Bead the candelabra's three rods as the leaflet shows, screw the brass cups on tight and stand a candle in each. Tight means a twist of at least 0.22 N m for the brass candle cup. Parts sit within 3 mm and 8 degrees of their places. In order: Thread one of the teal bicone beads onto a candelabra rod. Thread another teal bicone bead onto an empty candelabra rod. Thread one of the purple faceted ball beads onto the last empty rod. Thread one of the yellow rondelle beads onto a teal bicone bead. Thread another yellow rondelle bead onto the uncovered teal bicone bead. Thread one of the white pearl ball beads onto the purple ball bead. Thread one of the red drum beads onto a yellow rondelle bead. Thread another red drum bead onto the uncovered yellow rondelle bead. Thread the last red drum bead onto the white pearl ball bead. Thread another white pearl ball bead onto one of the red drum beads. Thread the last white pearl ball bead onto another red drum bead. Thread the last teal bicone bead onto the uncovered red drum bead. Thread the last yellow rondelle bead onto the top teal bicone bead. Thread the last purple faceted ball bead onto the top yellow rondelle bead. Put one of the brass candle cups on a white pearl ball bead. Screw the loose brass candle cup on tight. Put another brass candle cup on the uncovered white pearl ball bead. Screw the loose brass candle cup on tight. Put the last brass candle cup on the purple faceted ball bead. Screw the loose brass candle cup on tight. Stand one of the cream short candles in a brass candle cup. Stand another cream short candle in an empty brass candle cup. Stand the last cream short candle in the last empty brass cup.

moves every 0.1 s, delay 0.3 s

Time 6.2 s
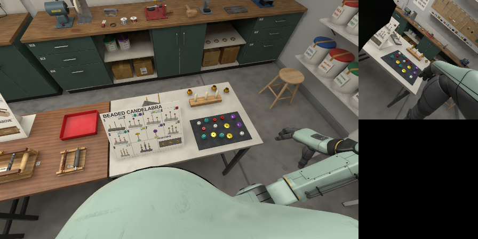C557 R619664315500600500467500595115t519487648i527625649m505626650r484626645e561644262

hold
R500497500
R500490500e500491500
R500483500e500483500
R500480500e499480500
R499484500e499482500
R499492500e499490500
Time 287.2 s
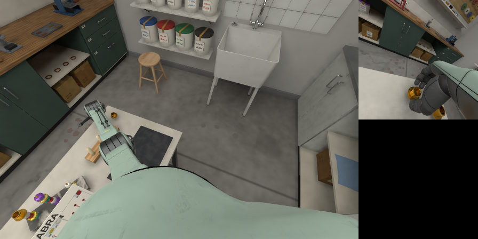C557 R373715386500600500433500575042t519525649i531586650m509587650r487549580e448632302

Rt500506500i500495500m500495500
Rt500506500i500495500m500495500
Rt500505500i500495500m500495500
Rt500504500i500495500m500495500
Rt500504500i500495500m500495500
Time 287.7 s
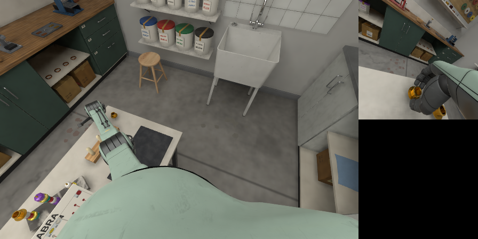C557 R373715386500600500433500575035t519529649i531583650m509584650r487549580e448632302

Rt500504500i500494500m500495500
Rt500505500i500494500m500495500
Rt500503499i500499499m500499499
Rt501507498i499498499m499498499r500500497
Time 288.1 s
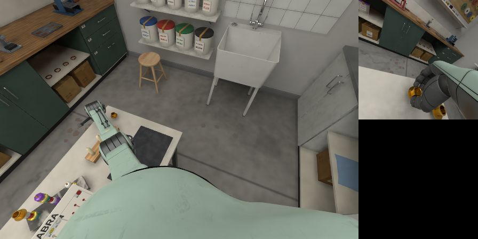C557 R373715386500600500433500575024t520534649i531577650m509578650r487549580e448632302

Rt501508497i499497498m499498498r500500496
Rt501508498i499495499m500496499
Rr500500497
Rm500496499r500500497
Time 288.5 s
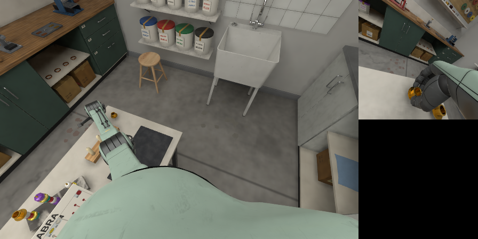C557 R373715386500600500433500575022t520535649i531577650m508577650r487549578e448632302

Rr500500497
R500498500r500501497
R500492500r500501497
R500486500
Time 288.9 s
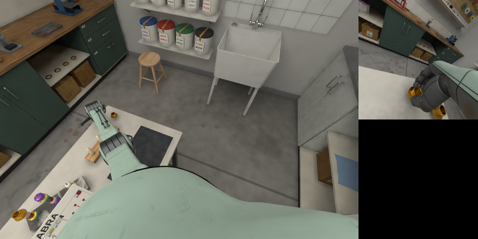C557 R373715386500600500433500575021t520535648i531576650m508576650r487549574e448632302

R499483497500497500500r500501497
R498482493500493500500
R496483486500489500500
R495483481499486501500r500501499
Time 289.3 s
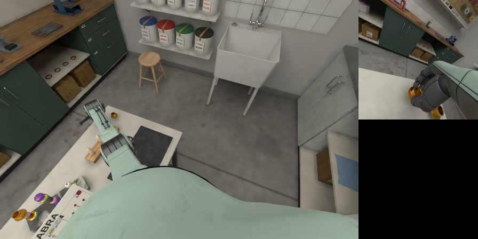C557 R373712386500600500434500575021t520535648i531576650m508576650r487550571e449634301

R494483475499483501500
R493483472499482500500
R494485469499482500500
R494486468499482500500
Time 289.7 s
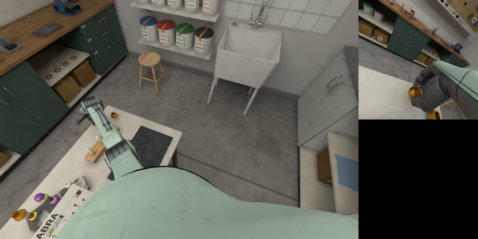C557 R371704380500600500423500563021t520535648i531576650m508576650r487551568e452639298

R495488467498482500500
R495487467498482500500
R496489466499482500500
R495489465499482500500
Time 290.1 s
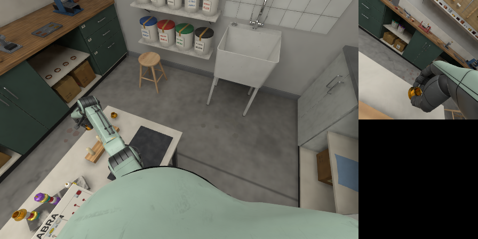C557 R368697365499600500407500536021t520535648i531576650m508576650r487551568e454644292

R496490465498481500500
R497491466499481500500
R498491466499482500500
R498491466499482499500
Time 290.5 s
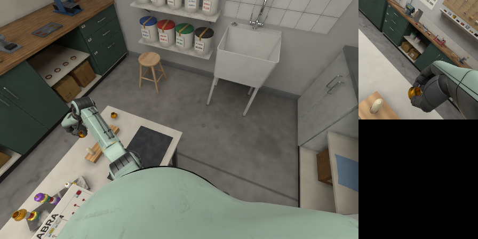C557 R367692352499600499401499513021t520535648i531576650m508576650r487551568e454646289

R499492466499482499500
R499493467499482500500
R499494467499482500500
R500494468499482499500
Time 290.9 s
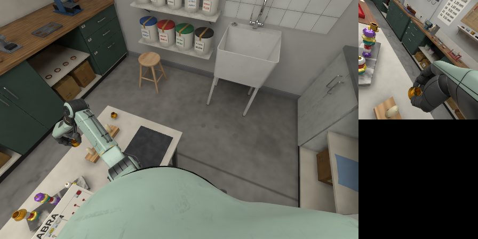C557 R366688335500600499402500481021t520535648i531576650m508576650r487551568e453648285

R500494469499482499500
R500495470499482500500
R501495470499482500500
R501496471500482500500
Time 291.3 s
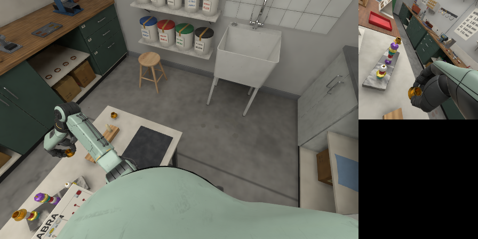C557 R366685322500600499409500458021t520535648i531576650m508576650r487551568e452649283

R501496474500482500500
R502497476499482500500
R502498479499484500500
R501499484500487500500
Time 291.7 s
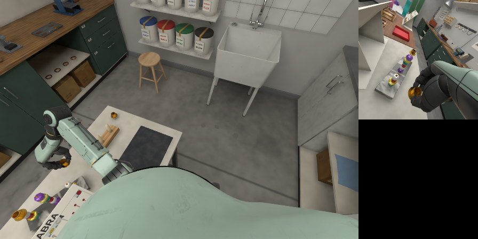C557 R366683308500600500424500435021t520535648i531576650m508576650r487551568e450649280

R501499489500489500500
R501499492500491500500t500507499
R501500494499494500500
R501500496499497499500
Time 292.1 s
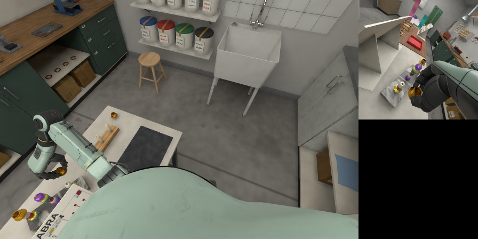C557 R367682299500600500442500418021t520535648i531576650m508576650r487551568e447648278

hold
R500500500500500500500
hold
hold
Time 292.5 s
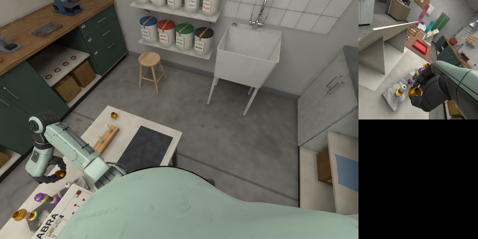C557 R367682296500600500451500413021t519535649i531576650m508576650r487551568e445647278

R500499500
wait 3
R504500493
R508500486
R509502482
R509503483
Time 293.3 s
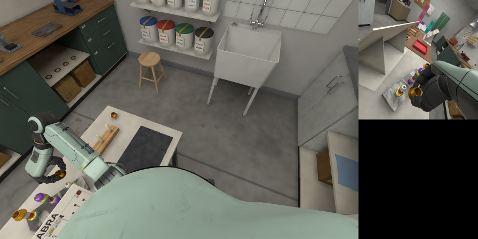C557 R367682296500600500451500413021t519535649i531576650m508576650r487551568e445647278

R506505489
R503506496
R501506499
R500505500
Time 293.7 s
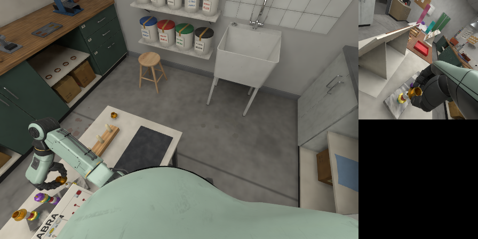C557 R371683290500600500451500413021t519535649i531576650m508576650r487551568e449652273

R500503500
R500502499
hold
R500500500
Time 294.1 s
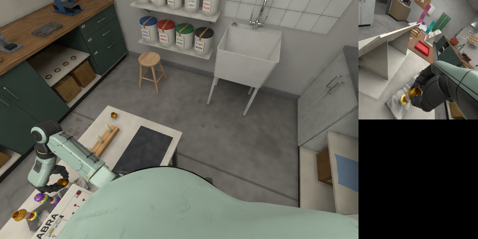C557 R371686288500600500451500413021t519535649i531576650m508576650r487551568e450653272

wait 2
R500501500t501510497i499494498m500496498
R500502500t501511497
R500502500
Rt501510498
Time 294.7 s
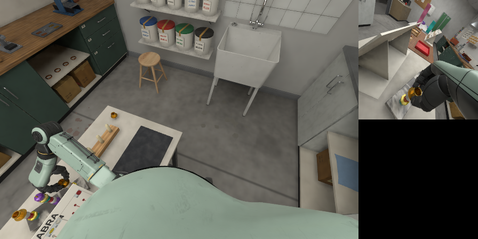C557 R371686288500600500451500413021t519535649i531576650m508576650r487551568e450653272

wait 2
R500501500500520500500
R500502500500539500500
R500501500500544500500
R500501500500544500500
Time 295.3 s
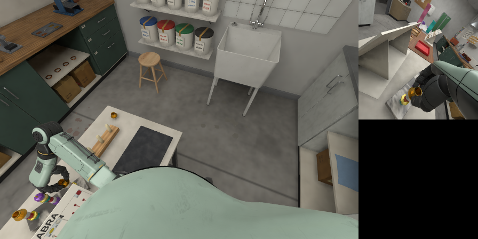C557 R371687288500600500451500413021t519535649i531575650m508575649r487551568e450653272

R500502500500542500500
R500501500500539501500
R500501500501537501500
R500501500501535500500t503510497m500496499
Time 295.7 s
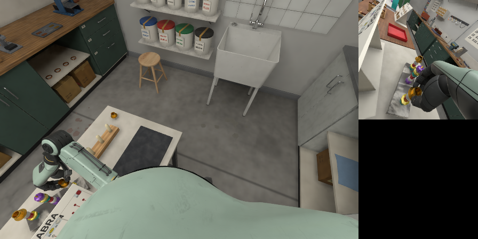C557 R371687288501600500409500459021t518536649i531575650m508576649r487551568e463661262

R500501500500535500500
R500501500500535500500
R500501500501535500500
R500501500501535500500
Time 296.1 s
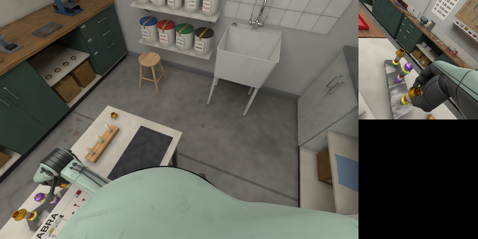C557 R371687288500600499401500515021t518536649i531575650m508576649r487551568e471665254

R500501500501534500500
R499501500500536499500
R499501501500538499500
R500501501500539499500
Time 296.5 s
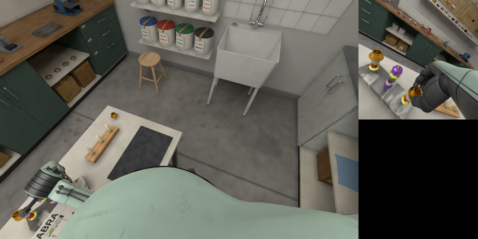C557 R371687288499600499423500564021t519535648i531575650m508575649r487551568e472666249

R500501500500540499500
R500501500500540499500t502509498i499496499m500498499
R500501501500528499500t501504500i500498500m500499500
R500501501500511499500t500499500i500501500m500501500
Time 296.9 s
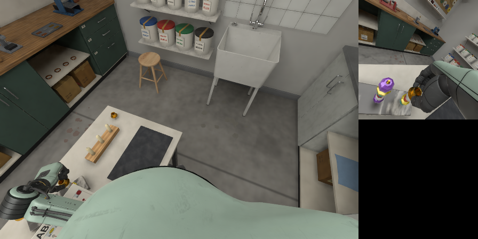C557 R371687288499600500471500596021t519535648i531575650m508575649r487551568e463663247

hold
Ri500501500m500501500
Rt500499500i500501500m500501500
Rt500498500i500503500m500503500
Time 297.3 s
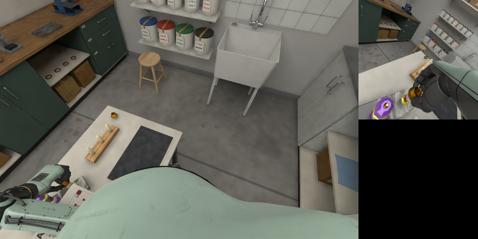C557 R372687288499600501512500599022t519534649i531575650m508575649r487551568e453659246

Rt500495500i500507500m500507500r500499502
Rr500498506
Rt501498500r500497508
Rr500498508
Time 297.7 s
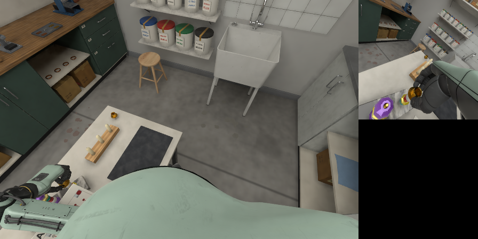C557 R372687288500600500511500599027t519531649i531578650m508578649r487551568e453659246

R500500499500499500500
R500500499500485500500r500500503
R500499500500467500500
R501499501500460500500r500500501
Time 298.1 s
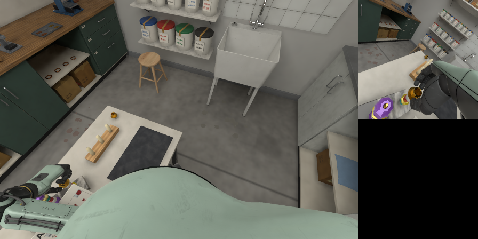C557 R372687288500600500511500599036t519528649i531583650m508583649r487548577e453659246

R502499500500460501500r500500501
R501500500500461501500
R500500500500462501500
R500499500500464501500
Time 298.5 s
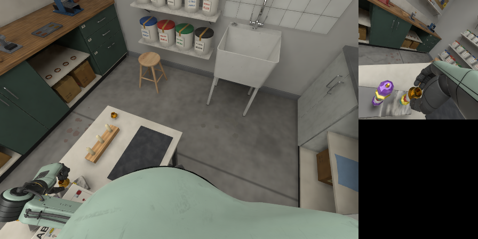C557 R371687288501600500457500590036t520528649i531583650m508583649r487548579e465664247

R501499500500466501500
R501499501499466501500
R500500501499465500500
R500500500500465500500
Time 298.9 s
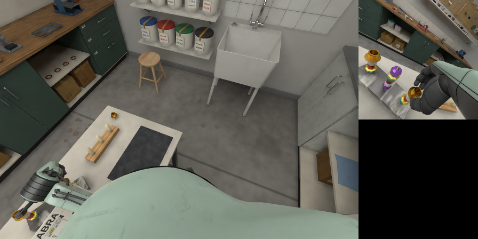C557 R372687288501600500419500559036t520528649i531583650m508583649r487548580e472666248

R500500500500465501500
R500500500499464501500
R500499501499463500500
R500499501499461500500
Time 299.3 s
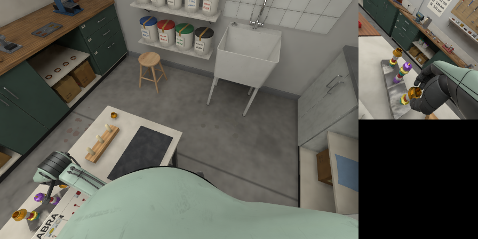C557 R372687288500600501400500509036t520528649i531583650m508583649r487548580e472665253

R500499501499459500500
R500499500499458499500t500503500i500497500m500497500
R499499500500457499500t500506500i500493500m500494500
R500499500500460500500t500509500i500495500m500491500
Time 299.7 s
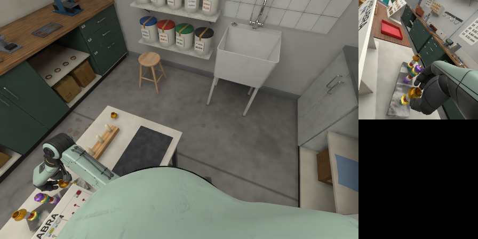C557 R371687288499600500412500452036t520528649i531583650m508583649r487548580e464662262

R500499500499476500500t500504500i500495500m500496500
Rt500498500i500495500m500496500
Rt499503499i499498500m500500499r500500499
Rt499508498i499498499m500498499r500500497
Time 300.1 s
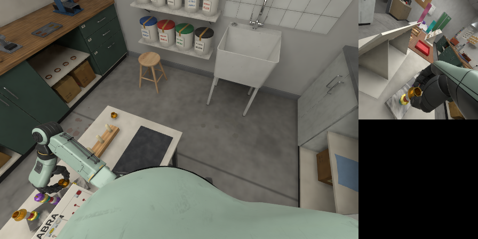C557 R372686288499600500455500411024t520534649i531577650m508576650r487548580e451653271

Rt500512497i499497498m500497498r500500496
R500500500500504499500t500510498r500500496
R500500500500521499500t500510498i500495499m500496499r500500497
R500499499500537500500r500500497
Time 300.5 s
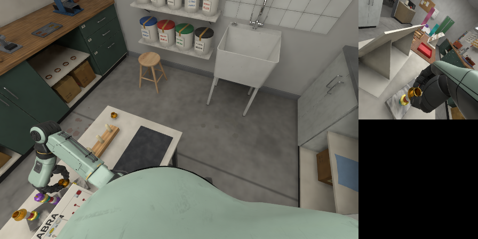C557 R371686288500600500457500410023t520534649i530576650m508576649r487548578e449652272

R501499499500543501500r500500497
R501500500500543501500t502510498r500501497
R500500500500541500500r500501497
R500500499501539500500
